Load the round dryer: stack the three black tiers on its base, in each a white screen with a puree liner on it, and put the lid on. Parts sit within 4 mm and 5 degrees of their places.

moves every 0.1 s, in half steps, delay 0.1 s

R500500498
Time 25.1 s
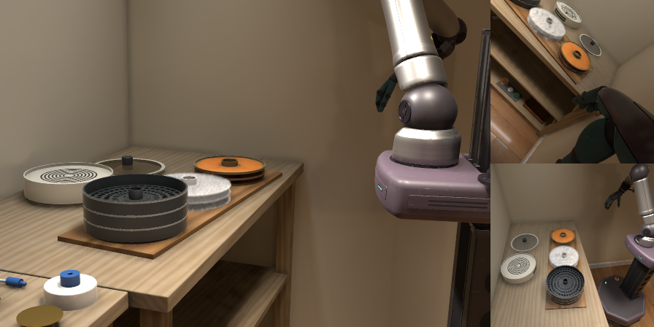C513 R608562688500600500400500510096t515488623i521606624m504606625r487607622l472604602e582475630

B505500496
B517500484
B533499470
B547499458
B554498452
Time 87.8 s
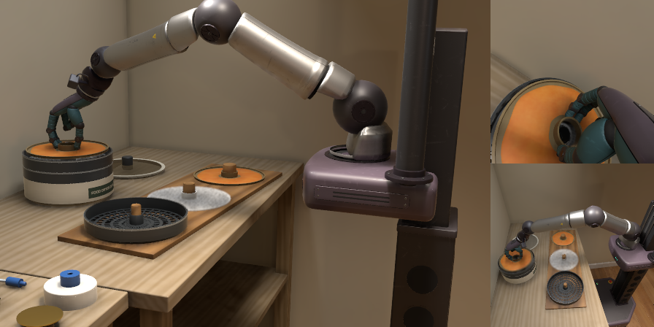C513 R390584651500600500406500535039t515518624i524571625m506572625r490543556l478542551e487505597

R502526502
R502516500
R502508500
hold
hold
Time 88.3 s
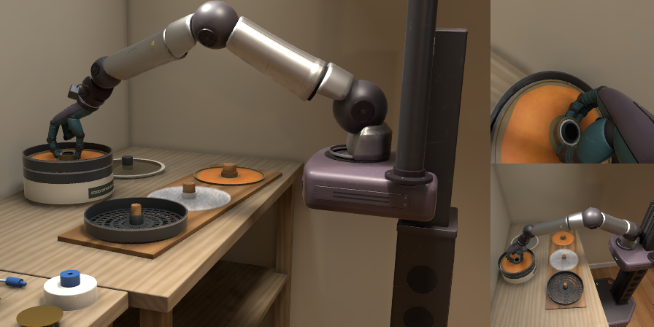C513 R390590651500600500406500535039t515517624i524571625m506572625r490543556l478542551e485507598

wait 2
Rt501517497i499492498m500492498
R504496502t500506499i500497499m500497499
R504492502t500499500i500501500m500501500
R504484502t500497500i500503500m500503500e504492504
R502474500t500496500i500505500m500505500
R504464498t500493500i500510500m500509500r500498503l501498502
R509456491t500496500i500508500m500507500r500497504l501497504
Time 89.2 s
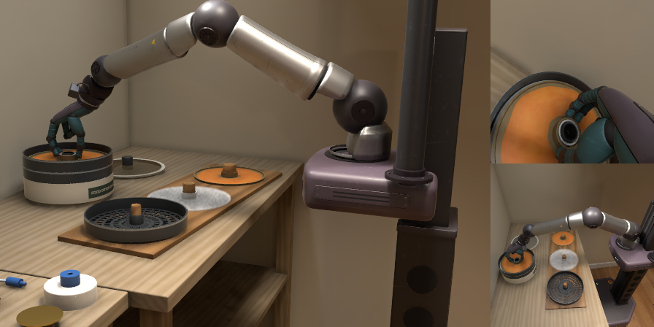C513 R390588651500600500406500535046t515514624i524575625m506576625r490543556l478542551e486506598

R520452478500498500500t500499500r500498507l500499504
R541458454500494500500l500499503
R559468429500490500500r500500504
R577482411500488500500l500500502e561420454
R586494398500488500500r500500502l500500502e569420454
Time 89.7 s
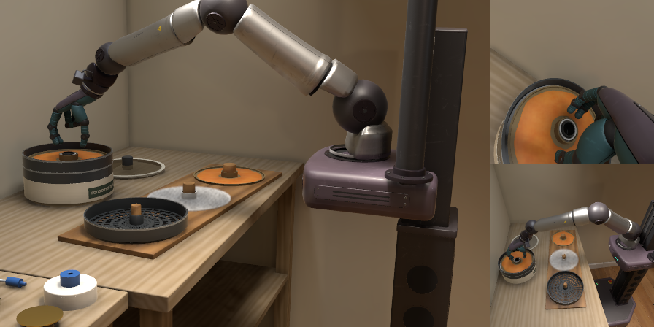C513 R395580645500600500405500533057t515511624i524583625m506583625r490540564l478539556e491498593

R590506394500488500500e572426459
R591512392500486500500l500500502e572434463
R591518392500486498500e569442468
R591520390500486498500
R593522392500486498500l501499501
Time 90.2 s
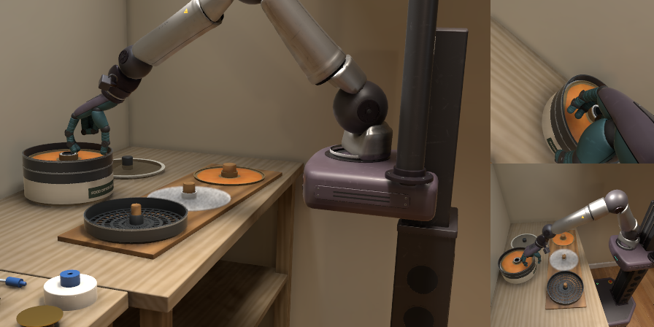C513 R411581624499600500403499524057t515511624i524583625m506583625r490540566l478540559e505483585

R593524390500486498500
R593524392500486500500
R590526394500488500500
R588528398500488500500
R584532403500488498500
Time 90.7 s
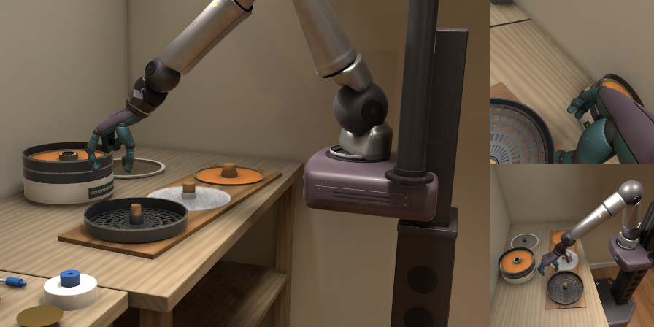C513 R429586602499600500401499515057t515511624i524583625m506583625r490540566l479539560e518474581

R572538418500490498500
R556542435500492498500
R538540459500494500500
R524534476
R513522489
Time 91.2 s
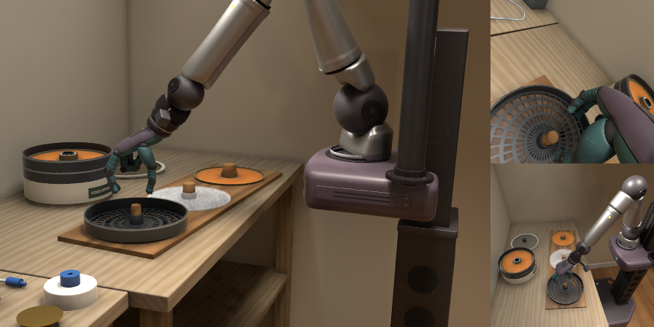C513 R442594586500600501400500509057t515511624i524583625m506583625r490540566l479539560e522471584

hold
hold
hold
hold
R502514502t500505500i500495500m500495500e485508507
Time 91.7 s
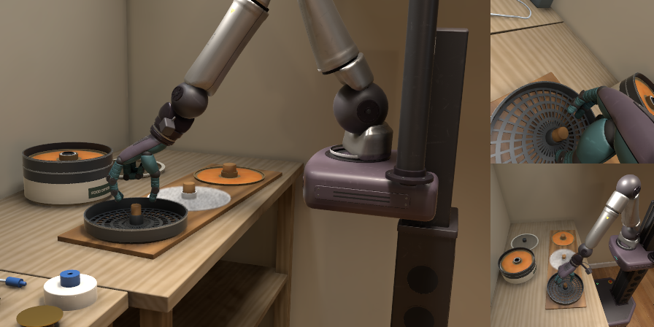C513 R443597585500600501400500508057t515511624i524583625m506583625r490540566l479539560e520472589

R502528500
R502544502t500505500i500495500m500495500
R502550502t500504500i500495500m501495500
R502544502t500504500m501495500
R502534500t500504500i500495500m500495500
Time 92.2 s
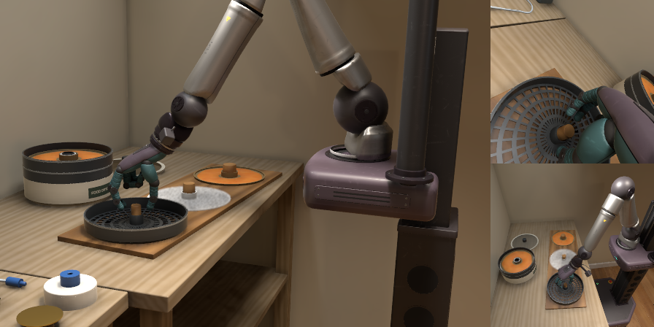C513 R443603585500600501400500508045t515516624i524576625m506576625r490540566l479539560e515475593

R502520498t500504500i500496500m500495500
Rt500504500i500496500m500495500
Rt500504500i500496500m500495500
Rt500504500i500496500m500495500
Rt500505500i500496500m500495500
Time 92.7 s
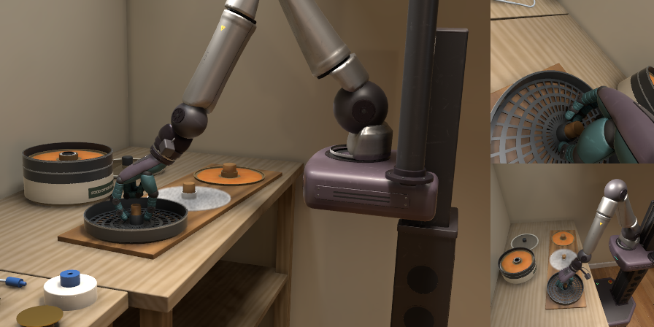C513 R443607585500600501400500508030t515523624i524569625m506567625r490540566l479539560e511478597

Rt500505500i500496500m500495500
Rt500500499i500496500m500499500
Ri500496500m500500499
Ri500496500
Rt500502500i499500500m500498499
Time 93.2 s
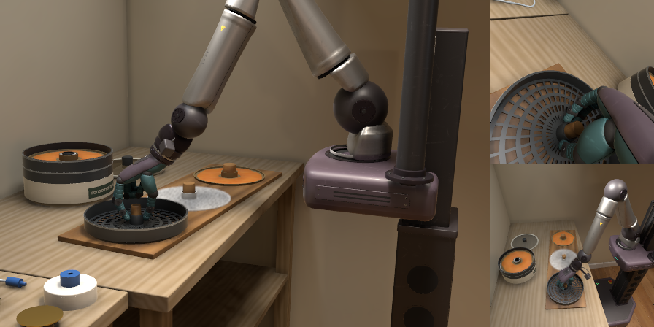C513 R443607585500600501400500508026t515523624i524563625m507565625r490540566l479539560e511478597

Rt501510499i499498499m500495499r500500499l500501499
Rt501517497i499495498m499492498r500500497l500500497
R502496502i499494498l501500497
R502490502t501515496i499492498m500491497r500500497l501500497
R502480502r500500497l501501497
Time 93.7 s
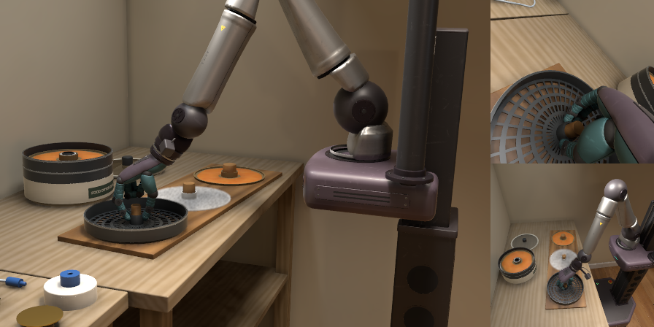C513 R443607585500600501400500508022t515526624i524563625m506564625r490540563l479539556e511478597

R502464502r500500497
R502450502r500500497l500500498
R502436500r500500497l500500498
R500426504t501517495m499491496l500500498
R493416513t502519495i498491498m499490496r499501498l500501498e568474402
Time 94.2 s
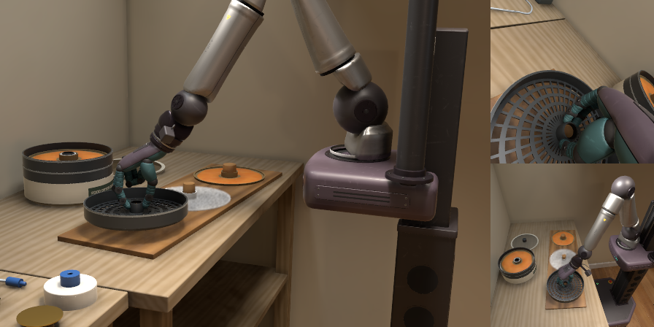C513 R443599585500600501400500508022t515526624i524562625m507564625r491540558l479540553e517474592

R479408526498504500500t502521494i498490497m499489495e562484397
R459408550498506500500e536496415
R438416579500510500500r500501499l500501499e505508446
R424434605502514500500
R415448616502514500500
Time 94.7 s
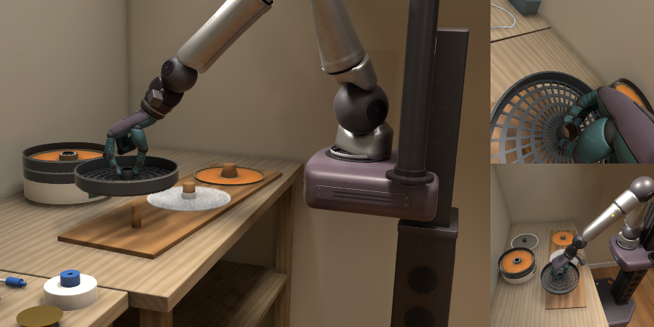C513 R434582595500600500401500512021t515526624i524562625m506563625r490541556l478541551e525471575

R410462620500514500500r500502499
R408470622500514500500
R408478622500514502500e417550528
R408482622500516502500e414556536
R408486622500516502500e414562542
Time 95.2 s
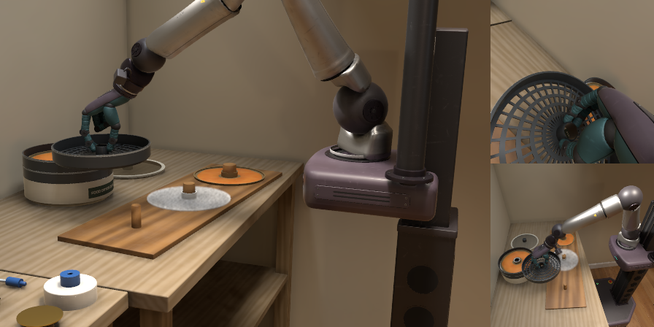C513 R417576617501600500402501521021t515526624i524562625m506563625r490543556l478542551e513478577

R406488622500516502500e411570548
R408490622502514500500e412578554
R410492618502514500500
R420500607500512502500
R433506590500510502500
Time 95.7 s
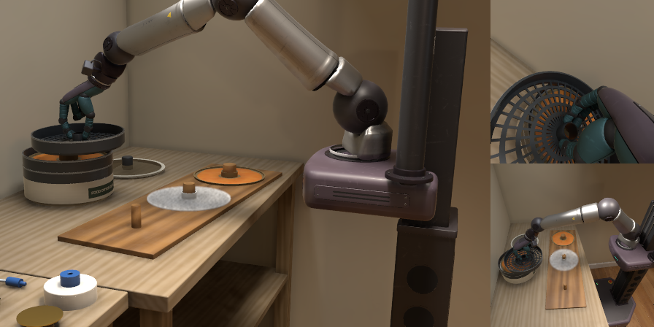C513 R398574641501600500405501531021t515526624i524562625m506563625r490543556l478542551e496492586

R452514566500508502500
R470518541
R486516523
hold
R500502504
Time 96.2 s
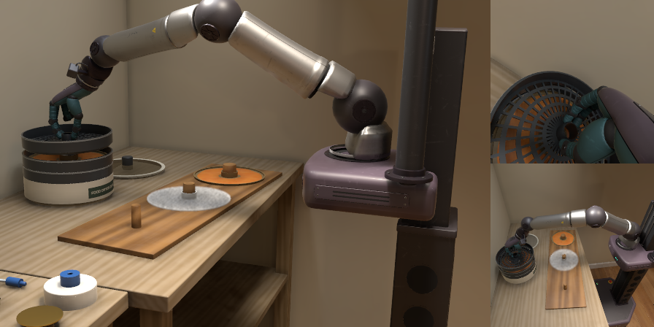C513 R390578652501600500406501535021t515526624i524562625m506563625r490543556l478542551e487504595

hold
hold
Rt501521494
hold
R504504500498500502500
R504512500498500504500
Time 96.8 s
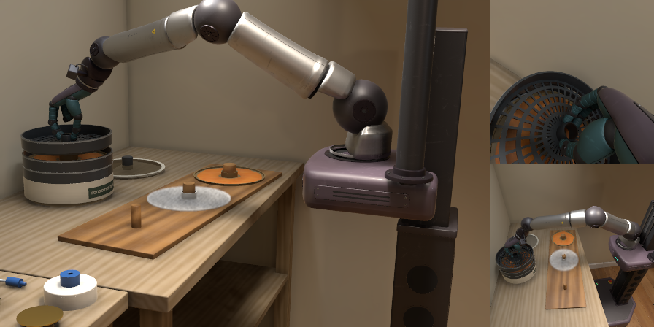C513 R390578652500600500406500535021t514526624i524562625m506563625r490543556l478542551e487504595

R504518500
R504522500498500504500
R504520502
R504514502
hold
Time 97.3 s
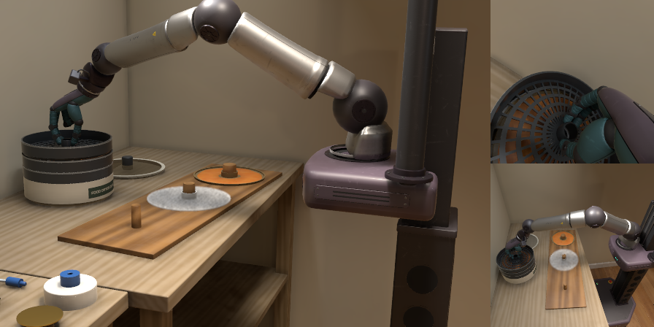C513 R390582652498600499406499535021t514526624i524562625m506563625r490543556l478542551e487505596

R504502500
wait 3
Rt501512497i499495498m500494498
R502496500t500501500i500499500m500499500
R502492500t500498500i500502500m500502500
R502486500t500496500i500504500m500504500
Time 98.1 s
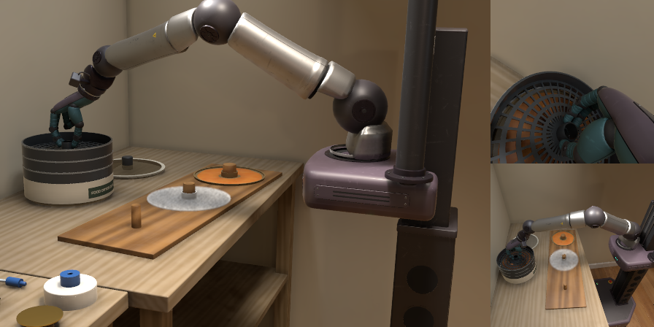C513 R390583652498600498406499535025t514524624i524563626m506565626r490543556l478542551e486505596

R502476502t500492500i500512500m500510500r500499502l500499501
R504466500t501481500i500523500m500521500r500498504l500499504
R514458499t501485500m500519500r500499503l500498506
R528452497500502500500r500499506
R559456494l500500502e538442482
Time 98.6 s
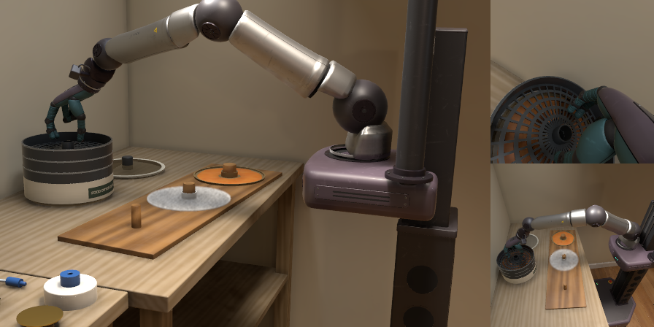C513 R391576651498600499406499535065t515507624i524587625m506587626r490541560l478539556e488502595

R588464488500504500500l501500502e557424475
R616480485r500500502e571412473
R632492480500504498500r500500502e579412473
R641506479500504498500l500500502e582418478
R643514479502504498500r500499502e586424486
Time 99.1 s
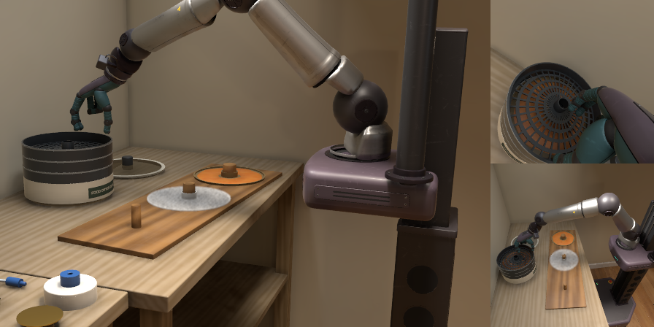C513 R410572649498600499407498537066t515506624i524587625m506588625r490541565l479539558e499488591

R643518479500504498500e587430494
R643520479500504496500e588436502
R643524479500504496500
R641528479500504498500
R638536481500504498500
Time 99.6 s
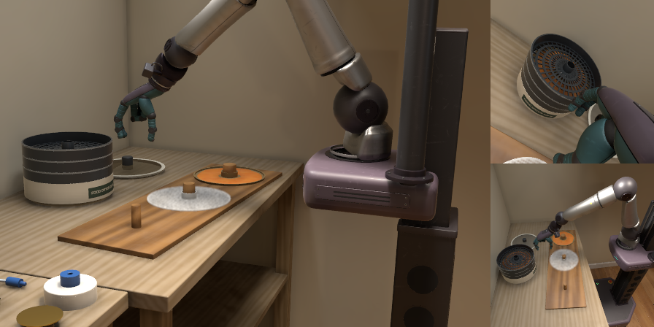C513 R437576644499600500408499540066t515506624i524587625m506588625r490540566l478539560e517474589

R632544482500504498500
R608548484
R582546488500502498500e540484546
R563544492500502498500e519494534
R553544493
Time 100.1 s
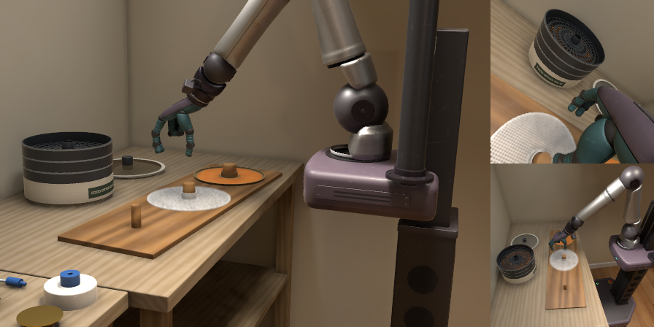C513 R459584641499600500409499542066t515506624i524587625m506588625r490540566l478539560e531466597

R547554492
R539562494
R526558498
R516546502502502500500
R508528503
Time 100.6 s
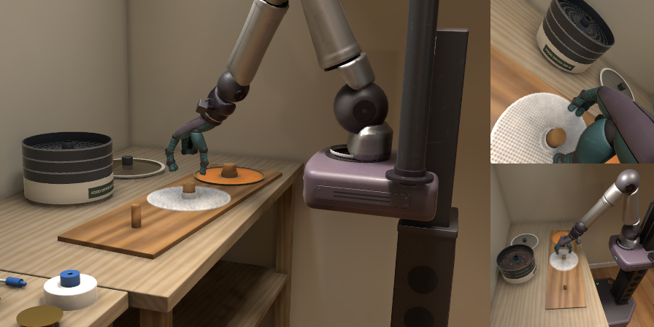C513 R467596640500600500410500543066t515506624i524587625m506588625r490540566l478539560e523470595

hold
hold
hold
hold
R502514502t500505500i500495500m500495500
R502530502
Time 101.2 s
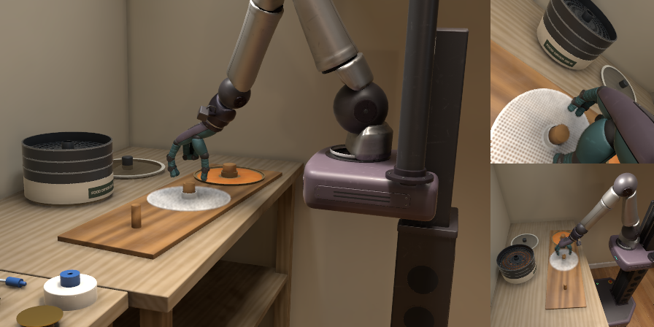C513 R467598640500600500410500543066t515506624i524587625m506588625r490540566l478539560e520472594

R502548502t500505500i500495500m500495500
R502554500t500504500i500495500m500495500
R502550500t500504500i500495500m500495500
R502538500t500504500i500495500m500495500
R502524500t500504500i500495500m500495500
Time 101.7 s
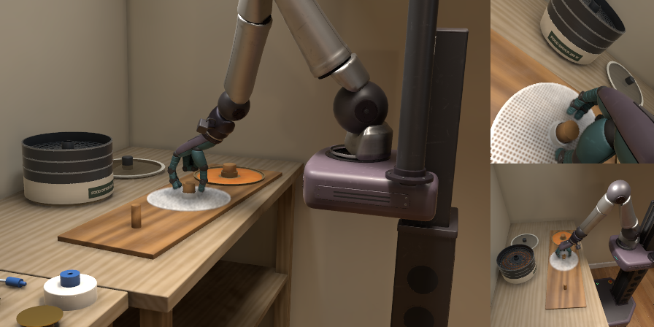C513 R467607640500600500410500543051t515513624i524579625m506580626r490540566l478539560e510478592

Rt500504500i500495500m500495500
Rt500504500i500495500m500495500
Rt500504500i500495500m500494500
Rt500504500i500495500m500495500
Rt500504500i500495500m500494500
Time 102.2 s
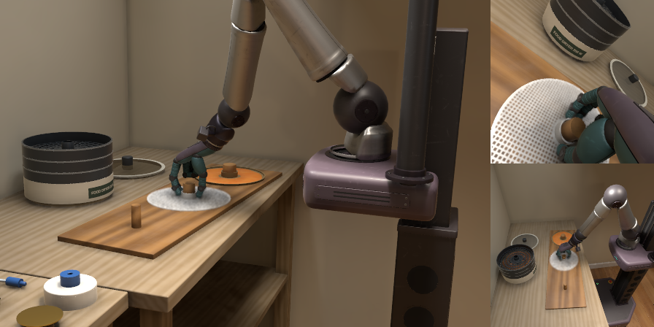C513 R467610640500600500410500543037t515519624i524571625m506571626r490540566l478539560e506481591

Rt499500500i500494500m500499500
Rt500505499i499498499m500498499r500501499
Rt501514497i499495498m500494497r500500497l501500498
Rt502522494i499492497m500490496
Rt502522494i499490497r500500497l501500497
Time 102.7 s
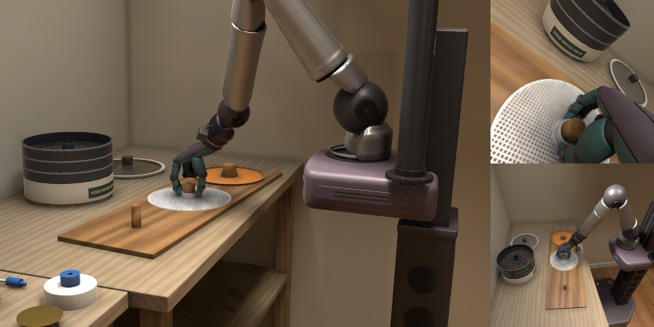C513 R467610640500600500410500543032t515521624i524568625m506568625r490540564l479539559e506481591

Rt502522495i498489498m500489497r500500497
R502498502t502521495i498489497m500489496r500500497l500500498
R502492502r500500497l500500498
R502482502r500500497l500500498
R502468500
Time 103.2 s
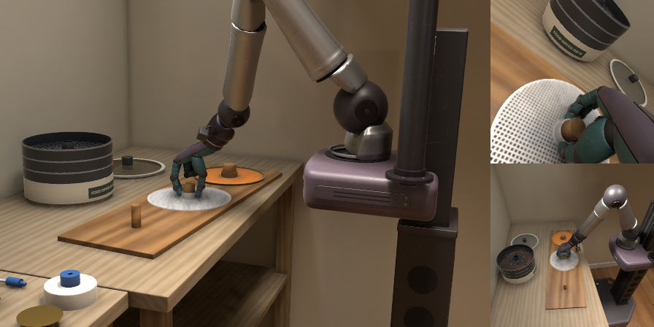C513 R467609640500600500410500543031t515522624i524567625m506568625r491540560l479540555e507480591

R502456500r500501498l500501498
R502444500
R502434500
R500424500r499501498l500501498
R496418500
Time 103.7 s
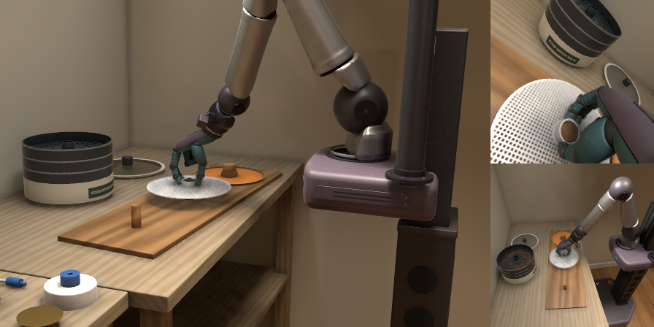C513 R467601640500600500410500543031t515522624i524567625m506568625r491541558l479540553e517474593

R490426503500498500500e594458543
R485440507r500502499e573472539
R483452506e550484527
R481460506e529490507
R482460504e516494483
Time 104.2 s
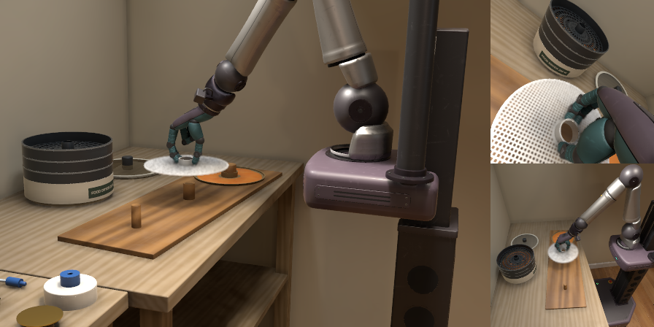C513 R465588640500600500409500543031t515522624i524567625m506568625r490543556l478541551e534466601

R482462504
R472458503
R445448509500498500500
R416442514
R390446518502496500500
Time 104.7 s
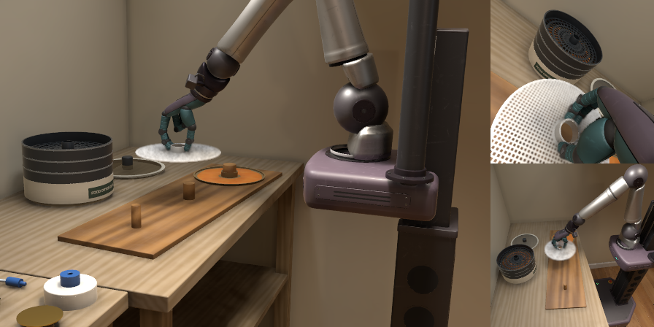C513 R459580641500600500409500542031t515522624i524567625m506568625r490543556l478541551e534465595

R376456518
R370470520502496500500
R368480520500496500500
R366486519500496500500e401562501
R365490521500496502500e405568509
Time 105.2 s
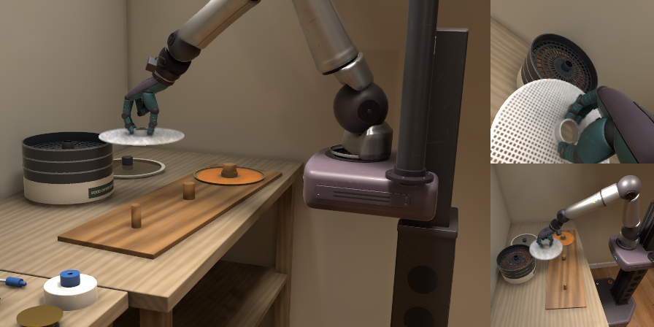C513 R435572645501600501408500540031t515522624i524567625m506568625r490543556l478541551e518473587

R363492521500496502500e406574515
R367494522500496502500
R370498520500496502500
R380502519500496502500
R396506516500496502500
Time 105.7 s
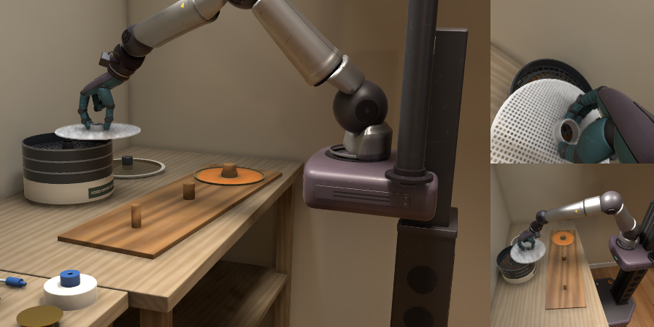C513 R407570649501600500407501537031t515522624i524567625m506568625r490543556l478541551e499488590

R418510512
R443514509500498502500
R465516505
R484510504
hold
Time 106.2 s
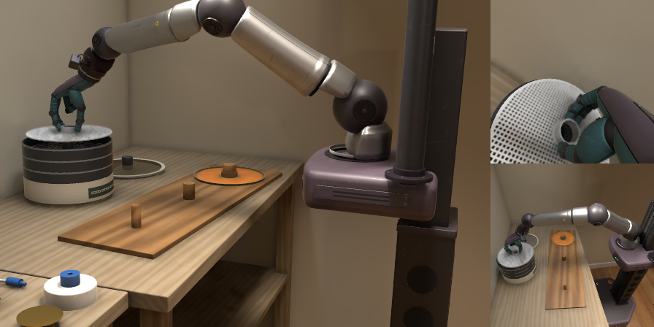C513 R391573652501600500406500535031t515522624i524567625m506568625r490543556l478541551e488502595

hold
hold
R502508502
R502516502
R502530502
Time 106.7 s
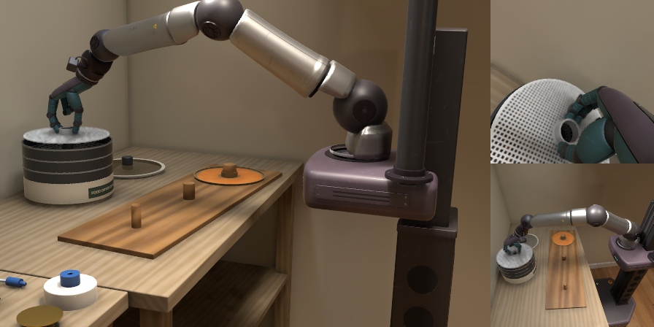C513 R390575652500600500406500535031t515522624i524567625m506568625r490543556l478541551e487503595

R502538500e493512509
R504540500
R504538500
R504526502
R504518500
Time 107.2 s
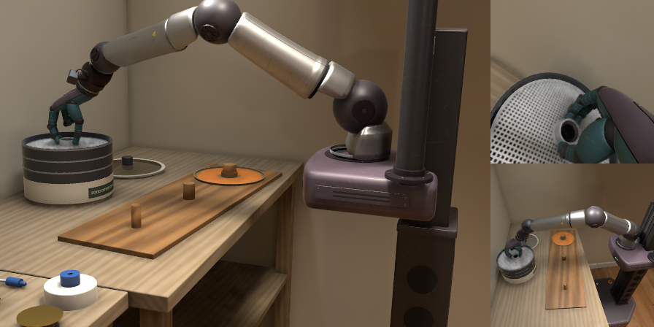C513 R390582652500600500406500535031t515522624i524567625m506568625r490543556l478541551e487505596

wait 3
R502500502
hold
Rt501511498i499495499m500495499
R502498500t500501500i500500501m500500501
R502494500t500498500i500502500m500502500
R502488500t500496500i500504500m500504500
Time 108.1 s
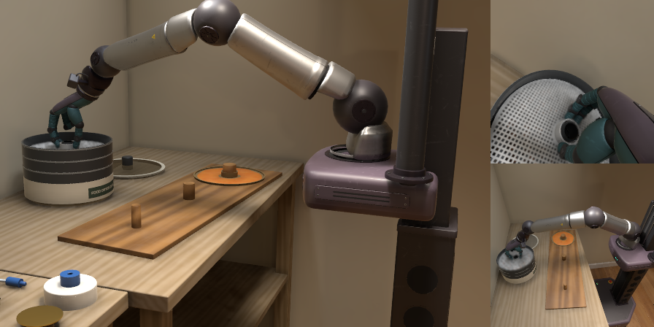C513 R390583652500600500406500535033t515520624i524568626m506569626r490543556l478541551e486505596

R502480500t500491499i500512499m500512499r500499502l500499501
R504468500t500480500i500523500m500523500r500497503l501497503
R508456503t500485500i500518500m500518500r500498506l500498505
R516446505r500499504
R537442516500504500500t500499500l500500502
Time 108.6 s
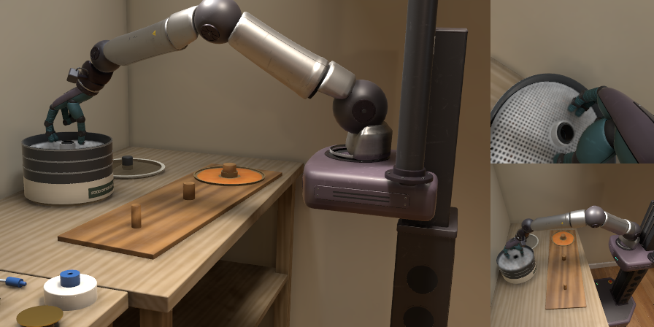C513 R390578652500600500406500535073t515502624i524591626m506591626r490540560l478539555e488503596

R566448528500508500500r500500502l501500502
R597464541500512500500
R618482549500514500500r500500502l501500502e554430499
R631500555500516500500r500500502l500500502e558432507
R635516557500516500500r500500502e557438515
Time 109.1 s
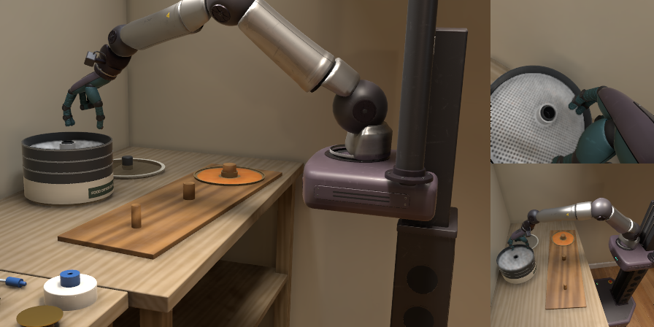C513 R405570658500600501409499541074t515502624i524591625m506592625r490540563l479539558e497490594

R635526557500516500500r500500502e552446519
R635532557500516498500e550452525
R635536557500518498500
R633538555498516498500
R633540555500516500500
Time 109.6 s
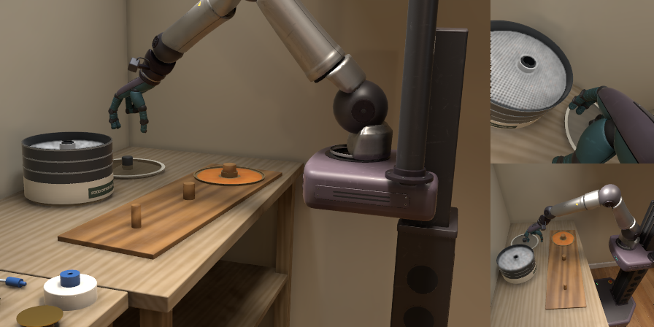C513 R429575669500600501414499550074t515502624i524591625m506592625r490540566l478539559e506482598

R633540555500516500500
R633542555500516500500
R633542555500516498500e554476563
R633542555500516498500e556480568
R633540555500518500500
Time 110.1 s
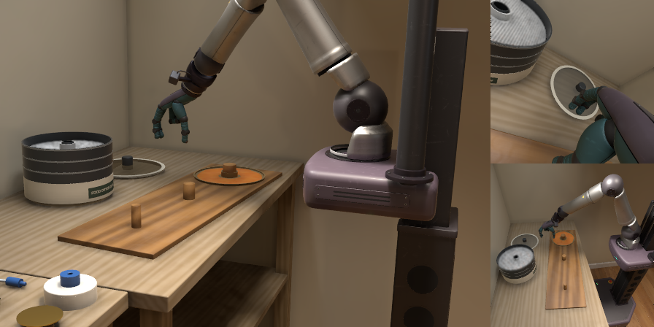C513 R458585681500600500420500561074t515502624i524591625m506592625r490540566l478539559e518475611

R632540553500516500500
R628542552500516500500
R616544547500514500500
R599546540500512500500
R576542529500510500500
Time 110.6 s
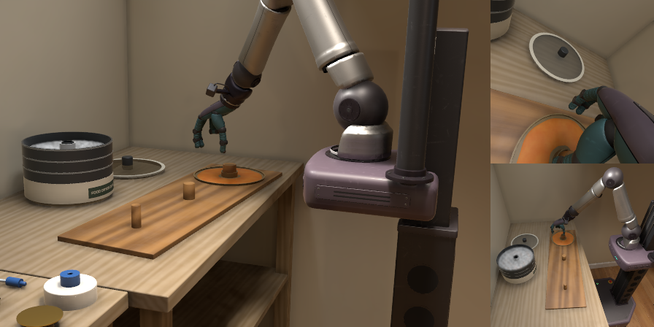C513 R481592690500600500427500568074t515502624i524591625m506592625r490540566l478539559e527473622

R550538519
R529528511
R516516505
hold
hold
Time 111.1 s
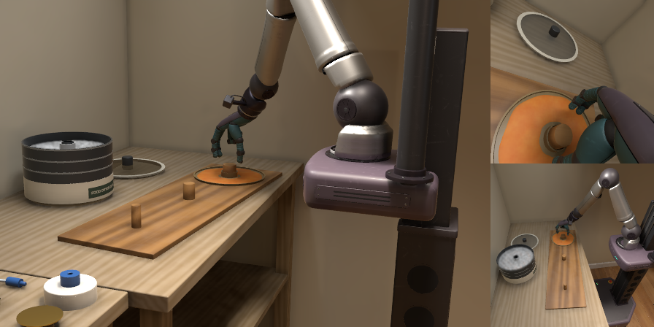C513 R491599695500600500430500572074t515502624i524591625m506592625r490540566l478539559e526476628

hold
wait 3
R500500496
hold
R500500496
hold
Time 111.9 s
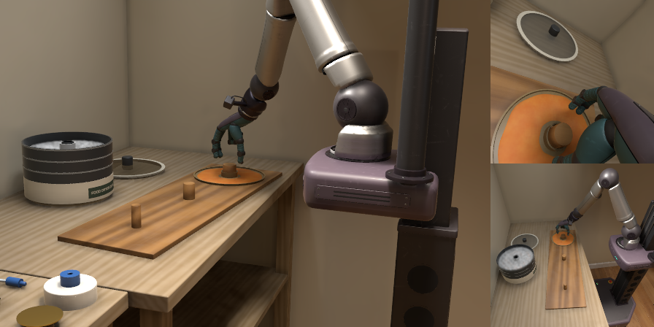C513 R491600694500600500430500572074t515502624i524591625m506592625r490540566l478539559e526476628

hold
R502514502t500505500i500495500m500495500
R504528504
R504544504t500505500i500495500m500495500
R504548502t500505500i500495500m500495500
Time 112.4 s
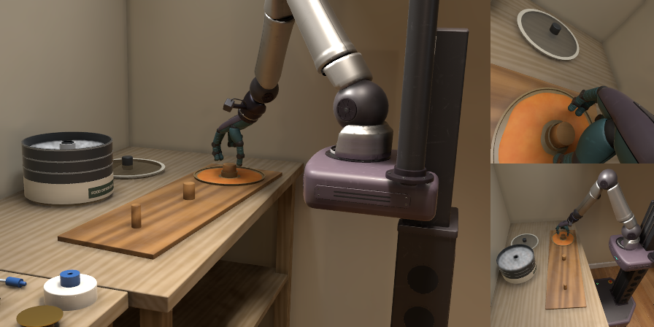C513 R491603695500600500430500572065t515507624i524586625m506587625r490540566l478539559e523478630

R502544500i500495500m500495500
R502534500t500504500i500495500m500495500
R502520500t500504500i500495500m500495500
Rt500504500i500495500m500495500
Rt500504500i500495500m500495500
